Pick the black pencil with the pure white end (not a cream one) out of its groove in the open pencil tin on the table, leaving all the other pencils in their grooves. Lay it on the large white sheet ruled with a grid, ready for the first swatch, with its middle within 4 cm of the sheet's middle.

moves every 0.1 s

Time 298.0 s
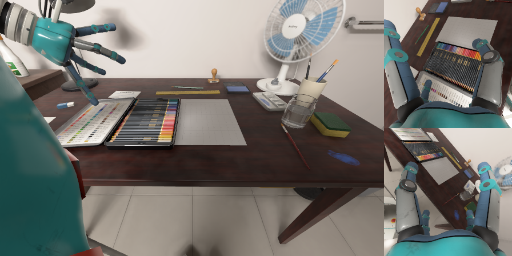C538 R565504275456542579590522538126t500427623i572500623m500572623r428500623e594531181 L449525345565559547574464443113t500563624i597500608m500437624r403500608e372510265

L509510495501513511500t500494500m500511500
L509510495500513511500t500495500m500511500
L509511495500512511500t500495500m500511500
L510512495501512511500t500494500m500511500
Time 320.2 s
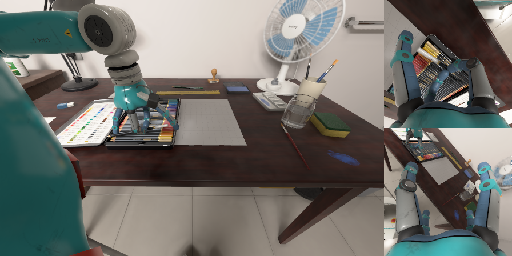C538 R565504275456542579590522538126t500427623i572500623m500572623r428500623e594531181 L470559325509600499499499400002t500508611i579500620m500492612r420500620e393504324

L525494518500500502500
L534493525500500503500
L538493528500500504500e546515521
L541493530501500503500e550513520
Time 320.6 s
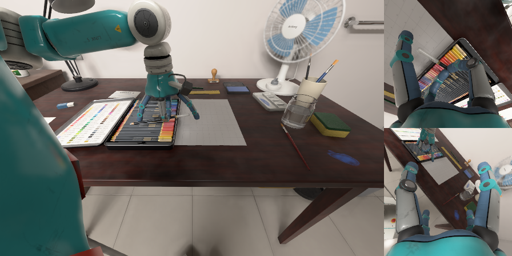C538 R564504275456542579590522538126t500427623i572500623m500572623r428500623e594531181 L486556337504600499499499400002t500508611i579500620m500492612r420500620e409510332

L542495531501500503500e550508518
L541497531500499503500e550504515
L541498530500499503500e550500513
L541499530501500503500e550498510
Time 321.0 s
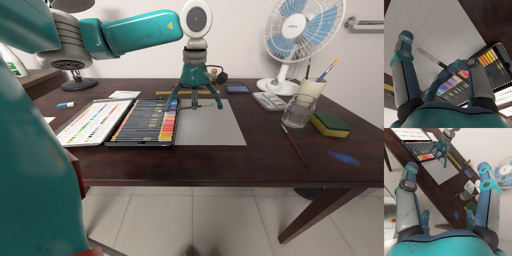C538 R565504275456542579590522538126t500427623i572500623m500572623r428500623e594531181 L502556349499600499500499400002t500508611i579500620m500492612r420500620e431511339

L540500530501500503500e550496507
L538504527501499503500
L533508524
L522515517
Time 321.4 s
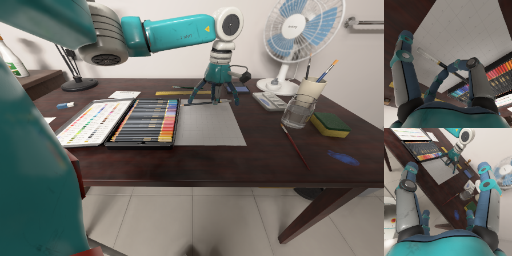C538 R565504275456542579590522538126t500427623i572500623m500572623r428500623e594531181 L518558361495600499501499400002t500508611i579500620m500492612r420500620e452509341

L512520510
L505521504
L501519500
L499515499
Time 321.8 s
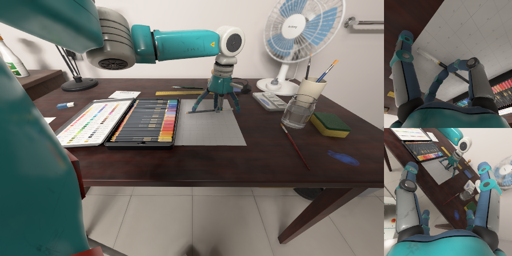C538 R565504275456542579590522538126t500427623i572500623m500572623r428500623e594531181 L522568364495600500501500400002t500508611i579500620m500492612r420500620e456511340

L499511500500500500500
L499508500
L500507499
L500506499
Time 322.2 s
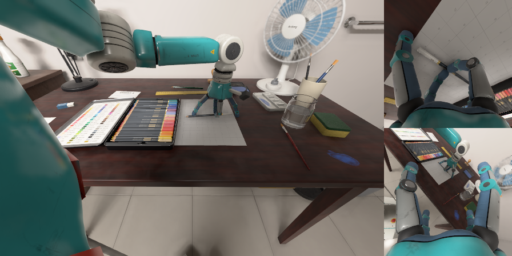C538 R564504275456542579590522538126t500427623i572500623m500572623r428500623e594531181 L522572364494600500501500400002t500508611i579500620m500492612r420500619e457513339

L499505500
L499504500
L499504499
hold
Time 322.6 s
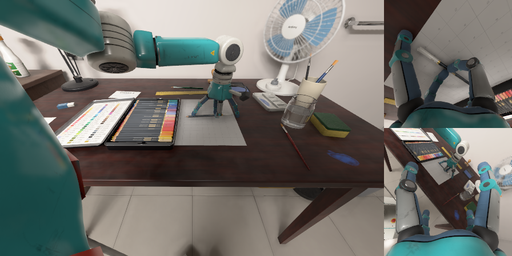C538 R564504275456542579590522538126t500427623i572500623m500572623r428500623e594531181 L522572364495600500500500400002t500508611i580500619m500492612r418500618e457513339

hold
Li500500501m500505497r502500501
L499504500t500497498i502500499m500504498r500500501
Li503500499m500503498r498500499
L499504499t500498498i503500498r498500499
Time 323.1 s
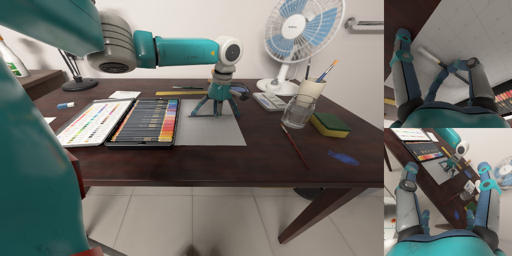C538 R565504275456542579590522538126t500427623i572500623m500572623r428500623e594531181 L522573364495600500500500400002t500508611i583500618m500492612r415500617e457513339

Li503500498r498500498
Li503500498r498500498
Li503500498r498500498
Lr498500499
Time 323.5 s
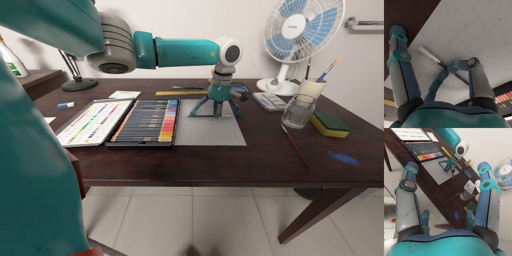C538 R565504275456542579590522538126t500427623i572500623m500572623r428500623e594531181 L522573364495600500501500400002t500508611i589500615m500492612r412500614e457513338

Lt500498499i501500499r498500499
Li501500499m500502499
Lt500499499
Lm500501500
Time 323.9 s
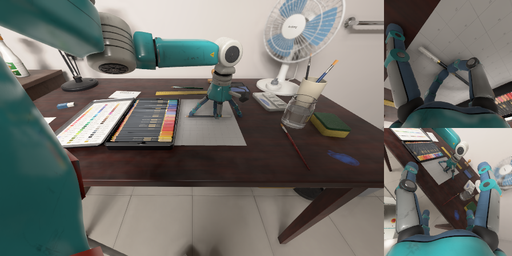C538 R565504275456542579590522538126t500427623i572500623m500572623r428500623e594531181 L522574364495600500501500400002t500508611i591500613m500492612r410500613e457513338

Lt500501500i499500501m500499500
Lt500503500m500498500
Lt500504500m500496500
Lt500505500m500495500
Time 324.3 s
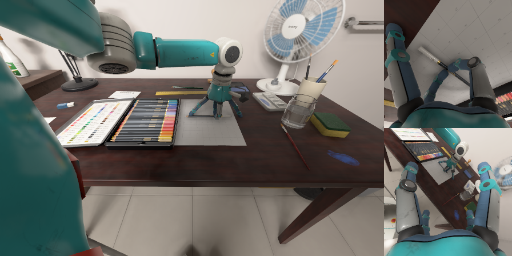C538 R565504275456542579590522538126t500427623i572500623m500572623r428500623e594531181 L522574364495600500501500400006t500510611i591500613m500491612r410500613e457513338

Lt500511500i502500499m500488499r497500498
Lt500512501i504500497m500487500r495500496
Lt500509500i504500496r494500495
Lm500494500r497500497
